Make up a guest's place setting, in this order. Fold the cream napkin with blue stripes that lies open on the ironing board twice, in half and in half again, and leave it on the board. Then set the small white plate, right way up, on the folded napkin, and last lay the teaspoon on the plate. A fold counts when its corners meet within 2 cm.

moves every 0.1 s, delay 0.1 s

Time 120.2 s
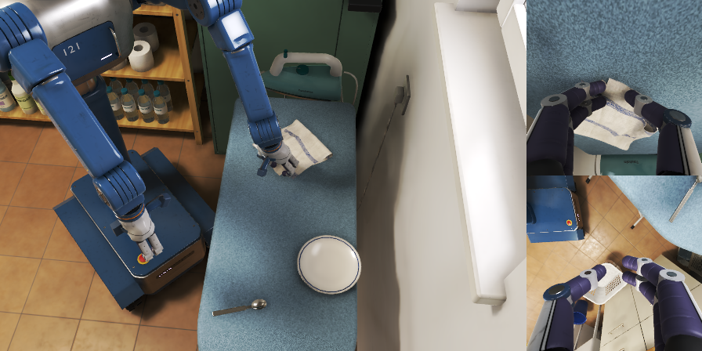C556 R434756377500600500564500423021t500481645i512518646m488518647e384653432 L511798458519596519413508548006t500512639i512488642m488490642e468672485

L499499503t500519508i500481506m500482506
Li500479507
Li500477506
Lt500512503i500483503
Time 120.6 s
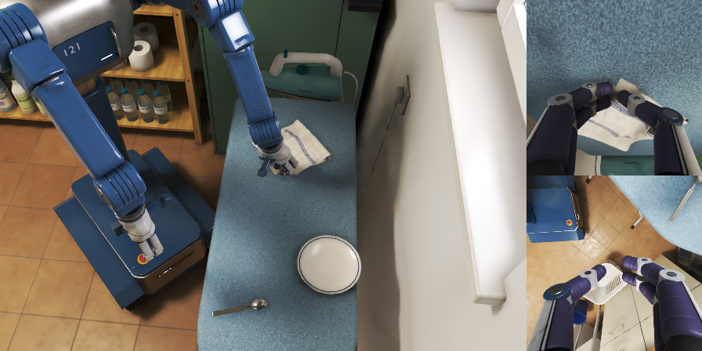C556 R434756377500600500564500423021t500481645i512518646m488518647e384653432 L511798459520596518413509548021t500518643i512481645m488480646e468672485

Lt500510502i500488502
L499502503t500513502i500490501m500497500
L499499503t500514503m500497500
L499495503t500513503
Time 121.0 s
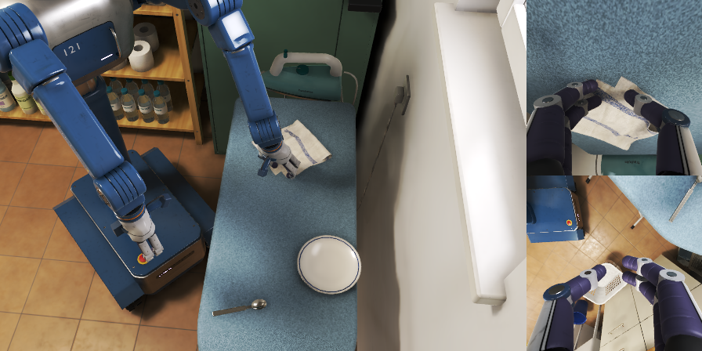C556 R434756377500600500564500423021t500481645i512518646m488518647e384653432 L511797458520596518413509548036t500524644i512468647m488474647e468672486

L499493503t500510502i500504500
L499492503t500501500i500506499
L499493502t500495499i500507499
Lt500493499
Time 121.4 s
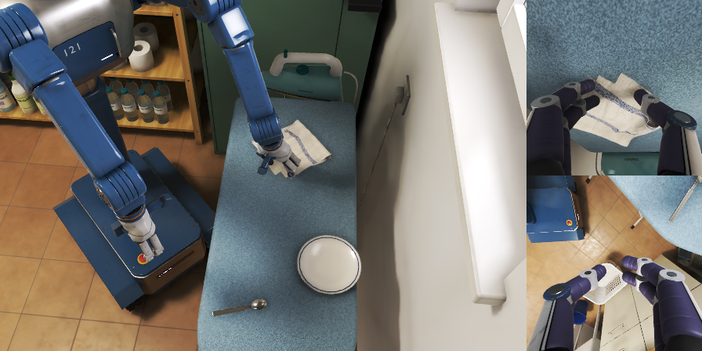C556 R434756377500600500564500423021t500481645i512518646m488518647e384653432 L511795459520596518413509548048t500535647i512468647m488473647e467670486

L499499502
hold
hold
hold
L502498503502501502500t500504500i500496500m500496500
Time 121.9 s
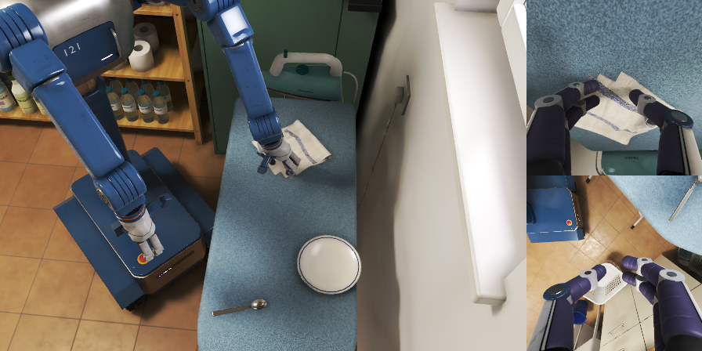C556 R434756377500600500564500423021t500481645i512518646m488518647e384653432 L511795459520596518413509548039t500529646i512472646m488473647e467669486

L504498502503502504500
L505499502m500496500
L505499502
hold
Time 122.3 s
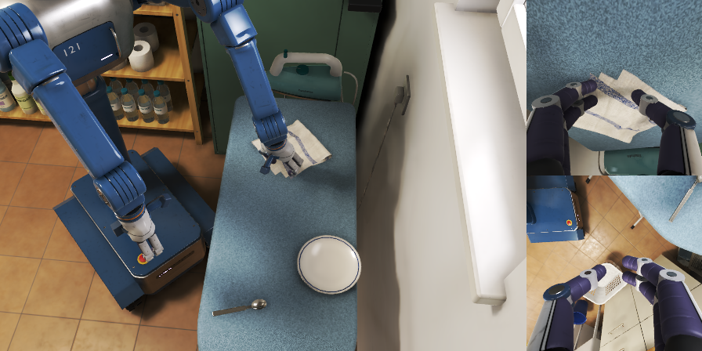C556 R434756377500600500564500423021t500481645i512518646m488518647e384653432 L512794459516597521414504550046t500532646i512469646m488469647e469671487

L500499503
hold
hold
L507499498497502495500
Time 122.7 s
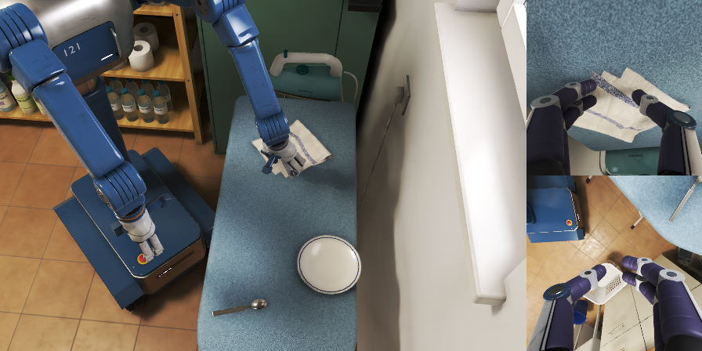C556 R434756377500600500564500423021t500481645i512518646m488518647e384653432 L513794459516597520414504550047t500532646i512469646m488468647e470671487

L514499494494505492500
L510501496495504494500
L503504501
L500506503
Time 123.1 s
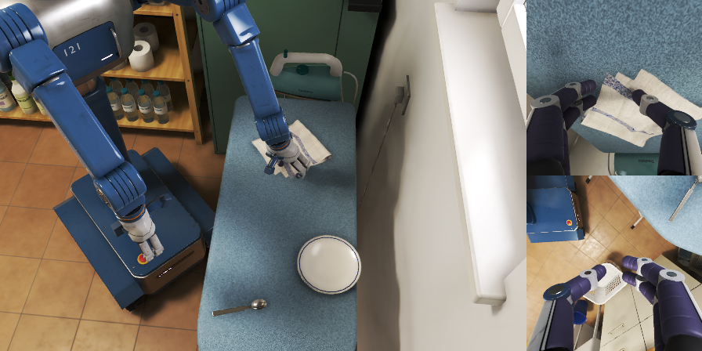C556 R434756377500600500564500423021t500481645i512518646m488518647e384653432 L517795456524596514417513554047t500533646i512469646m488468647e470671488

L499504502
L499502502
hold
L501501502t500501500
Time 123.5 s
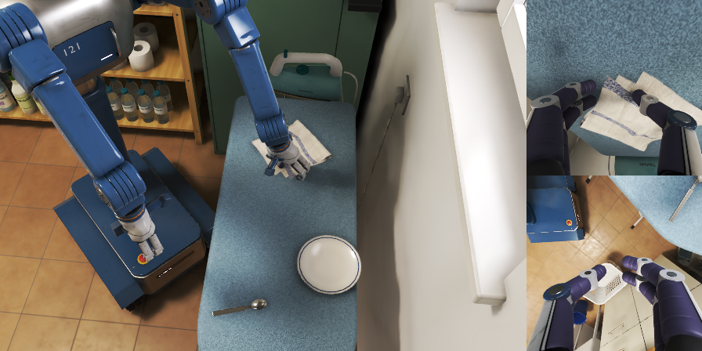C556 R434756377500600500564500423021t500481645i512518646m488518647e384653432 L517796457524596514417513554047t500532645i512469646m488468647e470673487

L503501501
L505501500
L506501500
L508501500
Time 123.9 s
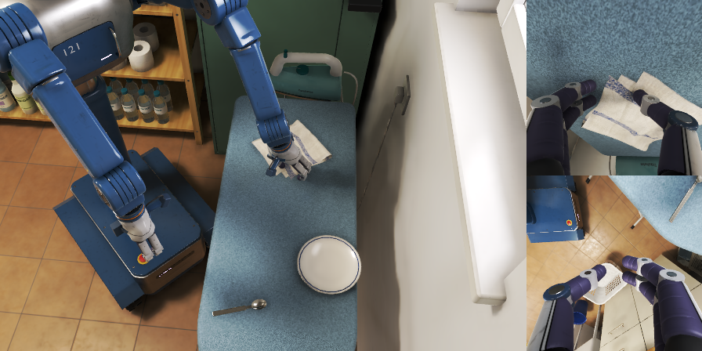C556 R434756377500600500564500423021t500481645i512518646m488518647e384653432 L519796456524596514417513554049t500534645i512469646m488468647e471673487

L508501499t500499500
L507501499
L505501500t500498500
L503501501
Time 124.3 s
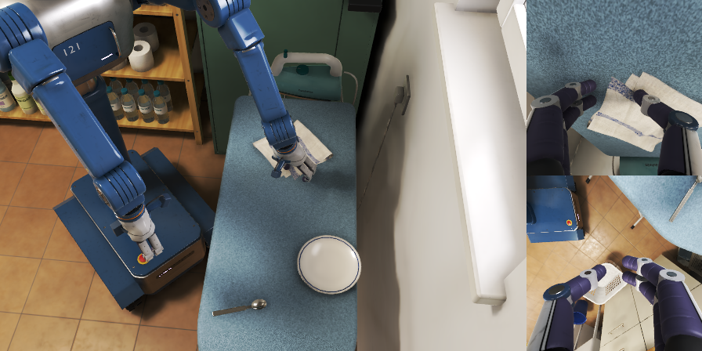C556 R434756377500600500564500423021t500481645i512518646m488518647e384653432 L522797455524596514417513554049t500534645i512469646m488468647e472675488

hold
Lt500497500
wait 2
L501500502t500497501
L503500501
